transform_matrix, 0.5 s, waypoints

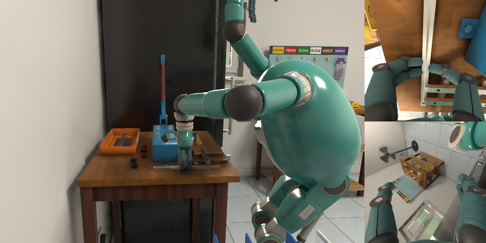R 120 -243 624, -49 -50 -71, 70 26 -66, 126, tips 0 -75 146, 12 74 147, -12 74 147. L 428 278 -2, -1 1 -100, 23 -97 -1, 9, tips 0 14 128, 12 -12 129, -12 -12 130. Base. Camera 307 1211 381, 13 -97 -21, -99 -14 1
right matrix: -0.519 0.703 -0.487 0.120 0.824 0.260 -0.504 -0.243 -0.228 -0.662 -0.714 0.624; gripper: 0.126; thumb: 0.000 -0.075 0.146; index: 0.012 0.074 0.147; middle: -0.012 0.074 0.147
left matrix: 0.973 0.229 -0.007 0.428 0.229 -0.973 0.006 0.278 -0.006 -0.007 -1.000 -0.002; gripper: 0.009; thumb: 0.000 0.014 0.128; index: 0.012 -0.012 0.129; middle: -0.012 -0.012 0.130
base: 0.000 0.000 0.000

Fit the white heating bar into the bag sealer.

right matrix: -0.519 0.703 -0.486 0.119 0.824 0.260 -0.503 -0.243 -0.228 -0.662 -0.714 0.624
left matrix: 0.973 0.229 -0.007 0.426 0.229 -0.973 0.005 0.285 -0.006 -0.007 -1.000 0.001; gripper: 0.000; thumb: 0.000 0.007 0.124; index: 0.012 -0.004 0.126; middle: -0.012 -0.005 0.127
